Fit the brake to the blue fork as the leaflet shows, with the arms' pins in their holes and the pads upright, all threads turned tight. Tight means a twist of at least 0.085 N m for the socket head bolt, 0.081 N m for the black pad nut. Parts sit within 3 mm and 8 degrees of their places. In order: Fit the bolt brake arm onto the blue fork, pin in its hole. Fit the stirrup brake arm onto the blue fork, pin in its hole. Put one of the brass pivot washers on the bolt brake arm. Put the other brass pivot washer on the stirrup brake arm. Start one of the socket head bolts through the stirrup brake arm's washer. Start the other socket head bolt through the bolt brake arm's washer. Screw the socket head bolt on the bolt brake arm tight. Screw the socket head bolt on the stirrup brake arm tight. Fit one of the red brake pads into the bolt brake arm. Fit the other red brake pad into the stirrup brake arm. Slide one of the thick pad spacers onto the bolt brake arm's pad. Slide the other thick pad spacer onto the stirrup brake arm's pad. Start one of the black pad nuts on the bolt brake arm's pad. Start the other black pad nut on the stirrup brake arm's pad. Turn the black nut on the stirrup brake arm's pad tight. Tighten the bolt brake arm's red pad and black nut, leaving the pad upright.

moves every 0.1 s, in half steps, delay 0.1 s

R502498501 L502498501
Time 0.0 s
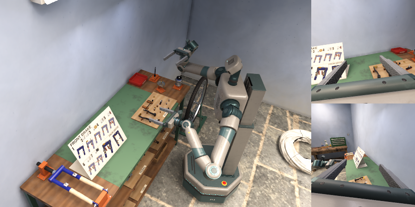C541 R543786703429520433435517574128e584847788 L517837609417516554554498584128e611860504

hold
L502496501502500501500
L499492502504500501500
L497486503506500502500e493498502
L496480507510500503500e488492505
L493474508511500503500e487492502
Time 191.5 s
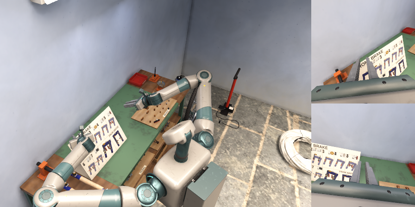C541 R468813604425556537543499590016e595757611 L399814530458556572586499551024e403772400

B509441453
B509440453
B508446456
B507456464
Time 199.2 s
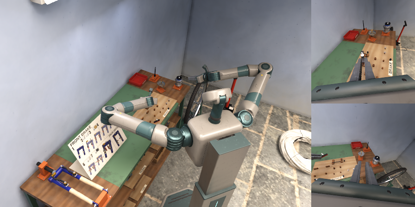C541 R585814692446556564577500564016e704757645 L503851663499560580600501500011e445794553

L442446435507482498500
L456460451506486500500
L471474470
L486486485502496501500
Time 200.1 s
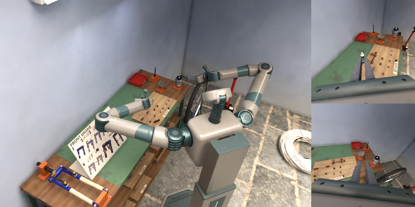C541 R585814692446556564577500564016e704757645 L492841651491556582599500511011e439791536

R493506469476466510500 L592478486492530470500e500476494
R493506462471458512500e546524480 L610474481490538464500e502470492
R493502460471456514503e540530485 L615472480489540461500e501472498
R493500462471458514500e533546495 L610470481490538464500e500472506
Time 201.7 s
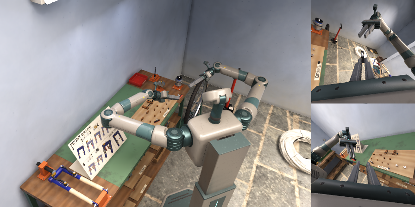C541 R582817667421540453487565575025e706792651 L562823639587536533548427452011e445802553

R485498431466450515500
R475504432478466510500
R470506441 L501498496
R479506460
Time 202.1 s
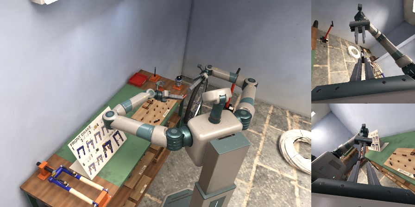C541 R580817656437520425461576553025e693801657 L566821637592530527540423450011e447807556

R489502480
R497500495500500500500
hold
hold
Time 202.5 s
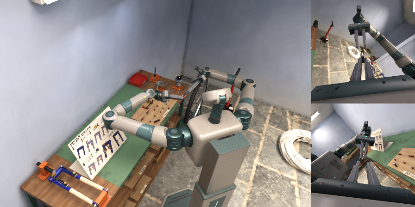C541 R577818651438519423460576551025e691802658 L567821637592530527540423450011e447807556

hold
R492498485
R483498474500498500500e486492506
R477500466e484498506
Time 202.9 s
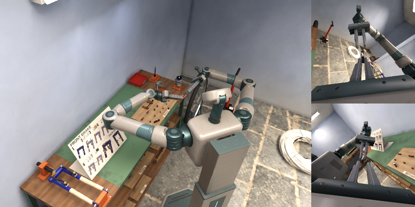C541 R577818651438519423460576551025e691802658 L566821637592530527540423450011e447807556

R476502468e484500506
R483502474
R488502484
R497500491
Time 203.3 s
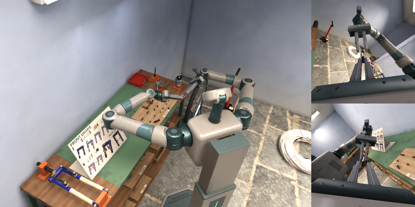C541 R573818646439518423459576550025e689802658 L566821637592530527540423450011e447806556

hold
hold
hold
R499498498501500498475
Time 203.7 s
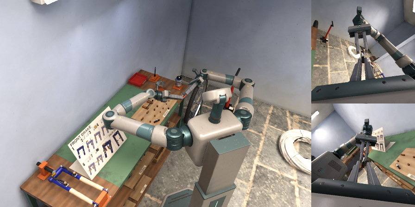C541 R572818645439518423459576550025e689802658 L566821637592530527540423450011e447807556

hold
hold
R501498498500500500500
hold
hold
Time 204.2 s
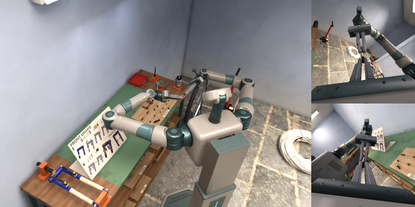C541 R572818645439519423460577550011e689802658 L566821637592530527540423450011e447807556

L501498496500500500515
hold
hold
hold
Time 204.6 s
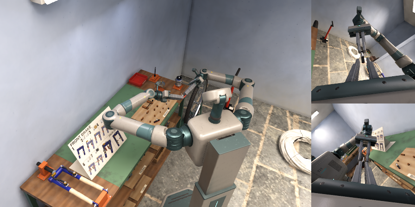C541 R572818645439519423460577550011e689802658 L566821637592530527540423450026e447807556

L497498497
L476492491
L450486485501498502500
R499498496 L421492491505490512500
R499500498500502500500 L404506500508478523500
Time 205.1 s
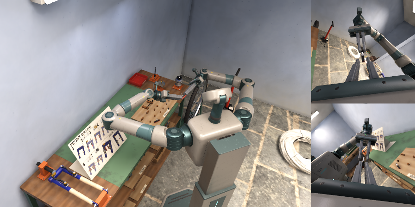C541 R572818645439519423460577550011e689802658 L563820636591530527540423451026e446807553

R502506509507510498500 L391528515510466534500
R504514522514520494500 L384538526512456543500
R506520535524532490500 L386542530511454545500
R508526544527540487500 L393538528512456543500e490414455
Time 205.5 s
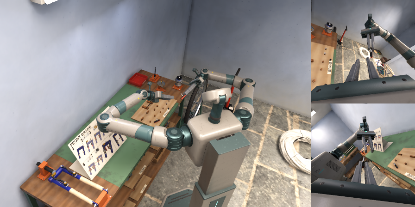C541 R572820647436522426463575554011e691801658 L545824638579543544560434455026e441797541

R510528549531544488500 L398536526511460541500e495432467
R511530553531544486500 L399536524511460541500e497466476
R512528556531546486500 L396534525511458541500e496500484
R513532560534550483500 L388538527512454543500
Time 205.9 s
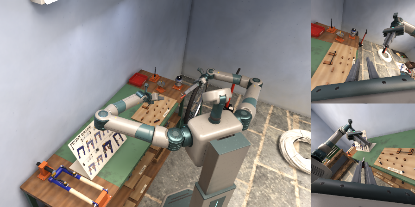C541 R573825655423538449484566573011e702795653 L527830643553556564584455470026e439785533

R516534565536552484500e547438470 L379536528513452546500
R516530563538552484500e533430474 L384534526513454546500
R517528562536550486500e523420478 L392528524513458541500
R516522551531542488500e505420485 L415522518510466534500
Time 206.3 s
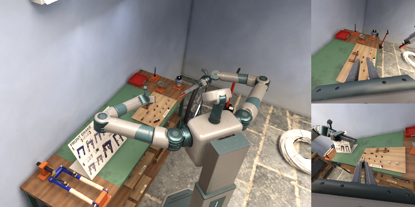C541 R576831666417553483514550586011e711786648 L507837648519560578598480492026e438789532

R513516541524534490500 L440514511508476523500
R512512531519526491500e481420494 L465508504504484514500
R511510526515522492500 L479504502503490509500
R510510522515520492500 L483504501502492509500
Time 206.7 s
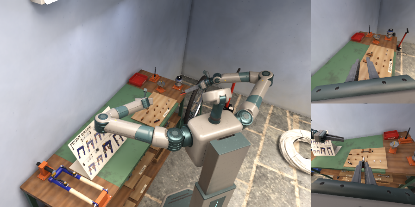C541 R578834674419558510536535587011e711773645 L495840651497557582600495507026e439792534

R511512524515522492500e498512506 L485504500502492507500
R513514533519528491500e505558512 L490502499
R518516543524536490500e501582517
R520516552528540490500e494578521 L500498500499500502500
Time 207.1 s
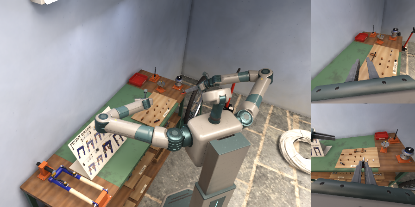C541 R580837679425561525548525584011e710771646 L492841651491556583599499511026e439794536

R523514555533544489500e475562526
R522514553530542490500e462546528 L501498498
R517510541526536491500e460530528
R513506527518524495500e469518520
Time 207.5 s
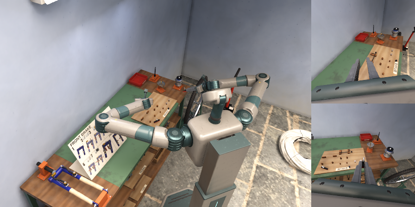C541 R583840688439559552568507573011e708783649 L492841651490556582599500511026e439793536

R507502512
R505500504504506499500
hold
hold
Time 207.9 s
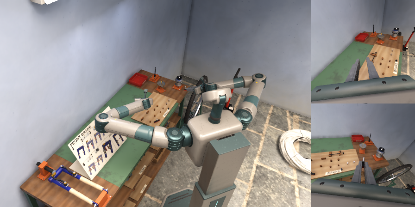C541 R585841692446556563576500565011e704785652 L492841651490556582599500511026e439793536

hold
L512510493493512504500
L529524488485528508500
L546538480474544511500
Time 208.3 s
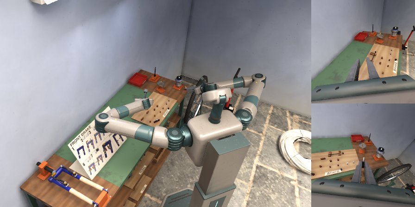C541 R585841692446556563576500565011e704785652 L493842651493557581600502508026e439793536

L556548473467556513500e503456509
L564554469462562516500e510444528
R501498498 L564556467461566518500
L565556465461566518500
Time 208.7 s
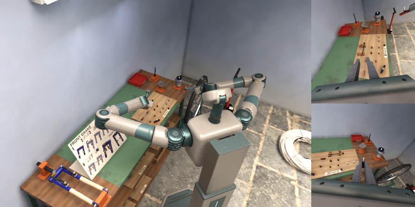C541 R585841692447556563576500565011e704785652 L503851647512572568596508475026e440787537

L563556465460566515500
L562560462460566515500
L558566461460566515500
L550576465466558515500
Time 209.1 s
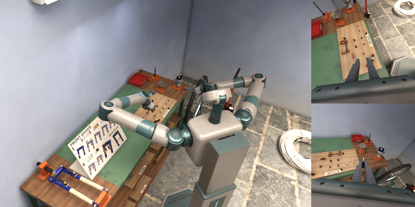C541 R585841692447556563576500565011e704785652 L513861641525587542578507438026e444779547

L540584472473546513500e536518582
L524582482483528507500e524528558
L509568490e518528539
L502542494e509524519
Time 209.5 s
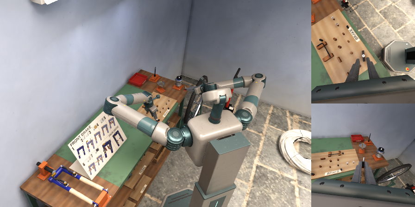C541 R585841692446556563576500565011e704785652 L519875637528594521560501420026e450781561

L499518496e502514507
L501504496
hold
hold
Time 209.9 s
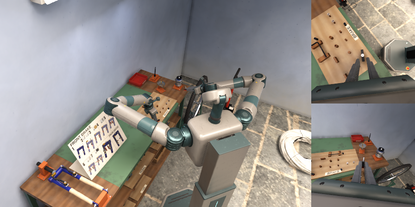C541 R585841692446556563576500565011e704785652 L519879637528594521559500419026e450784562

hold
hold
L500516500
L500532500
L502546501
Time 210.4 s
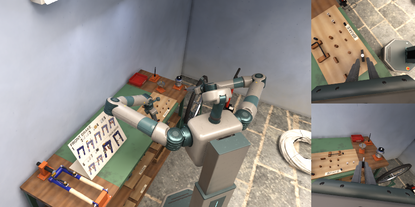C541 R585841692446556563576500565011e704785652 L519881637528594521559500419026e450784562

L502544501500498500500
L501532498
hold
hold
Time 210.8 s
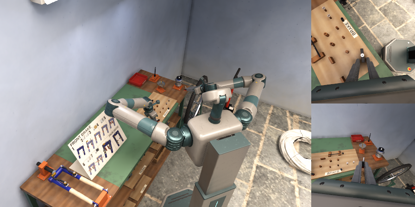C541 R585841692446556563576500565011e704785652 L519888637527594520560500420026e451789564

hold
L501498498500500500493
hold
L501498498500500500493
hold
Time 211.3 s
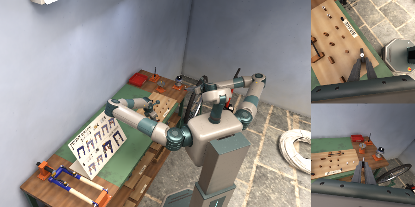C541 R585841692446556563576500565011e704785652 L519888637527594521560500420019e451789564

L501498498500500500495
hold
L501494498
L501476498
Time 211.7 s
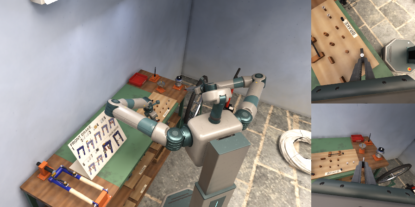C541 R585841692446556563576500565011e704785652 L519888637527594520560500420011e451789564

L501452498502500501496
L492426498504494499504e492460479
L484410499507488498500e486450464
L470392510517472493500
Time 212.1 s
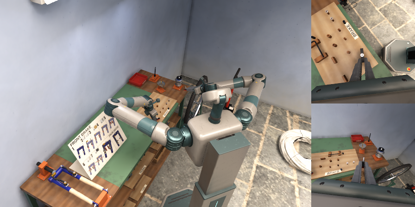C541 R585841692446556563576500565011e704785652 L519882637527594522561501420011e450786563

L460376521527456487500
L450364529534442483500
L447360532539438482500e468474407
L444358533539436482500e476478420
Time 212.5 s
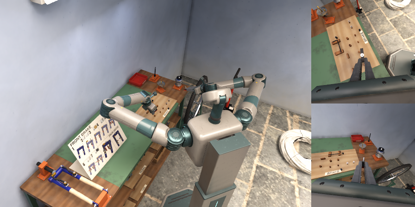C541 R585841692446556563576500565011e704785652 L513862641526588540577506436011e445778550

L443358535538436484500e482482434
L442358535538436484500e486492448
L442360533540436485500e492494464
L446370528538442484500e496496478
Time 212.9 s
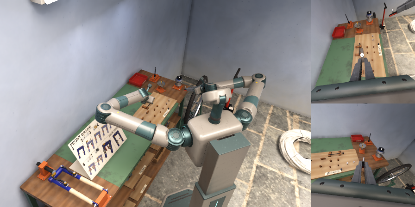C541 R585841692446556563576500565011e704785652 L503838647513574566596508472011e441775537

L452386521533448487500e498492491
L462412516524460489500
L474438511517472493500
L486466506509484497500
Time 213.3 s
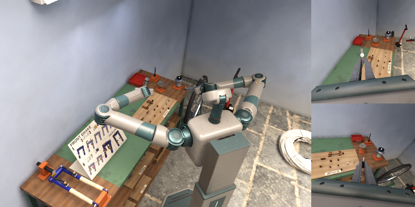C541 R585841692446556563576500565011e704785652 L494818651495559581600502504011e441773533

hold
hold
hold
R501476498
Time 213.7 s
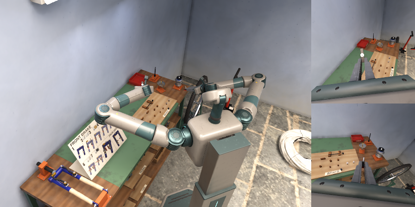C541 R585841692446556563576500565011e704785652 L492814652491556582599500511011e441773534

R501452498
R501422498
R501404496e503440489
R501394496
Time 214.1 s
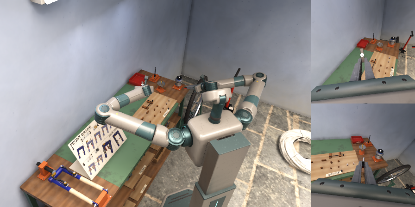C541 R585835692446556563576500565011e705782651 L492814652491556582599500511011e441773534

R501398496
R501416496
R501438498
R501462498e497476495 L502498499
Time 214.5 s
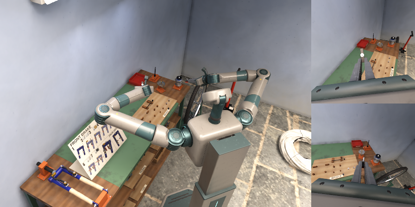C541 R585818691446556563576500565011e706772649 L492814652491556582599500511011e441773534

hold
hold
hold
B500501501
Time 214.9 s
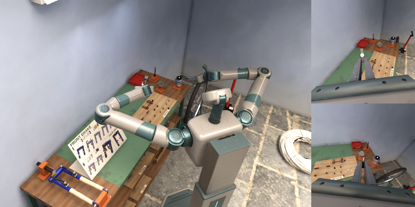C541 R585814692447556563576500565011e706769648 L492814652491556582599500511011e441773534

B497507507
B490520517
B483534529
B478545539
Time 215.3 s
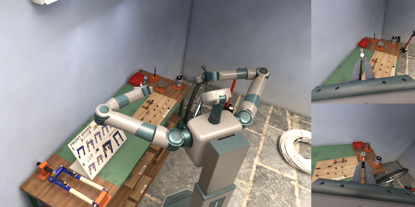C541 R580815690445556562575501566011e701769647 L489814648488557582599501513011e438773528

B474551546
B473554547
B474551544
B478543538
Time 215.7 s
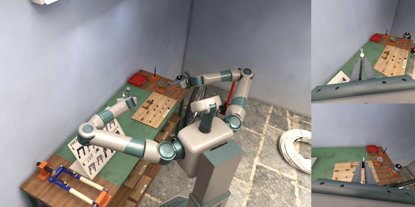C541 R543813665438556555566500575011e670768640 L457814613479556580597500525011e424773489

B484531529
B492518517
B497510509
B497514512
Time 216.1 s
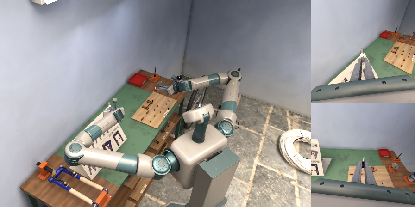C541 R521813647434556550560499580011e650769633 L440813588472556578594500533011e417773463

B494528523
B490543534
B487553542
B486558547
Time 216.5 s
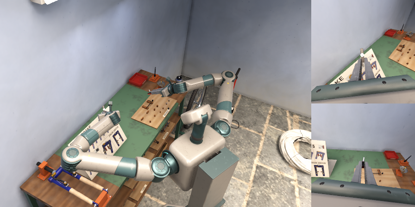C541 R507815639430556544554501584011e633769629 L429814575467557576592501539011e412773445

B486558546
B488552541
B490541533
B494527523
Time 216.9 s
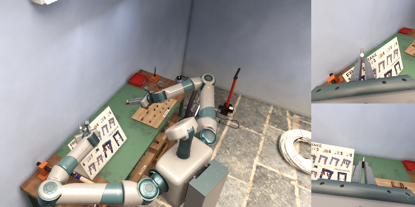C541 R470813606426556536544499590011e599769616 L402814532458556572586500550011e403773404

B497513512
B500510509
B500520517
B501537528
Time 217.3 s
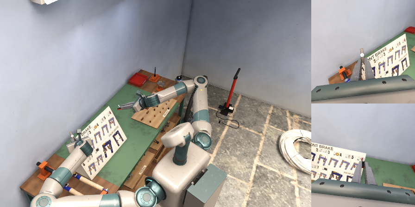C541 R460814595424556532539500592011e588769610 L395814518455556569584500555011e402773390

B500550538
B500558545
B499561548
B500558545
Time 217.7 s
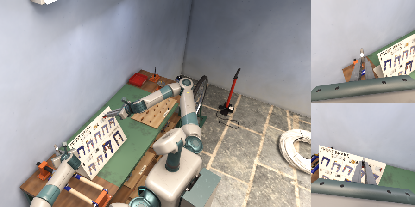C541 R433814570421556524529500596011e558768598 L376814487448556564578500563011e397773359

B500549538
B500536529
B500521517
hold
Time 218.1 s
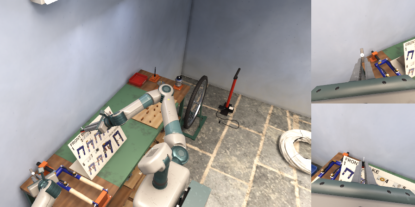C541 R408814539419556516519499598011e530769582 L360814450441556559570500571011e395773327

hold
hold
hold
hold
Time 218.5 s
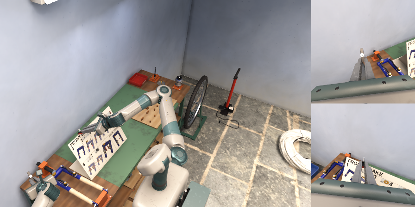C541 R406814538418556514518500598011e527769580 L360813448440556557570501572011e395773324

hold
hold
hold
hold
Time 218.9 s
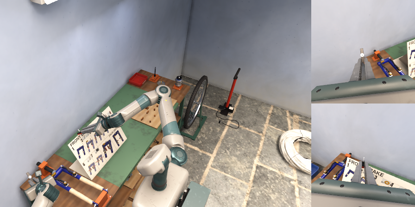C541 R406814536419556515518500598011e527769580 L359814447440556558569500572011e395773324

R502470501
R501438498
R500398494496506499500e497442482
R496382486491516495500e480420471
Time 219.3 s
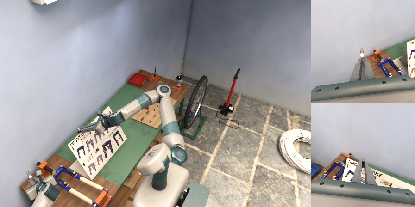C541 R406810537418556515518500598011e527767580 L360814448440556557569500572011e395773324

R488400471479538487500e433406453
R479438452466558481500e389404433
R470480439457572477500e362414419
R470506434456578474500e356430409
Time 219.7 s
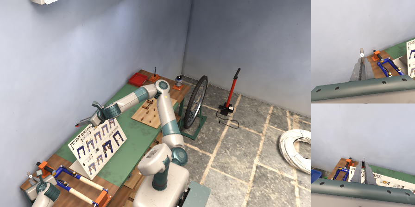C541 R404793533425563522535509593011e519752573 L360813447440556557569500572011e395773324

R472520433456578474500e361450406
R477524430456578474500e371466407
R477526430455578476500e381480410
R476526428453578475500
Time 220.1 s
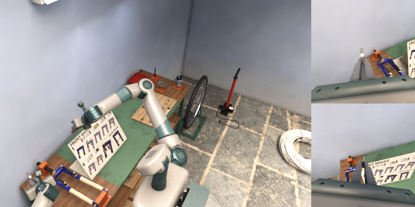C541 R398796522449580532575522562011e496742557 L359814447440556557569500572011e395773324

R474526427453578475500
R474524425455578476500
R475530424455578476500
R476536422454576478500
